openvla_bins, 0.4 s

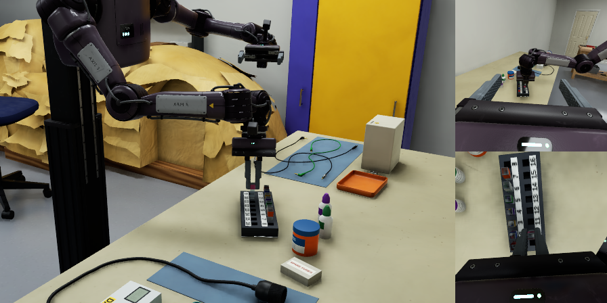R 65 85 1246, -2 100 3, -100 -2 0, 12. L 99 -283 1498, -16 40 -90, -99 -6 14, 110. Camera 555, 2 -94 -33

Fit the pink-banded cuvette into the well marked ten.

128 136 131 128 128 128 19 128 128 128 128 128 128 255
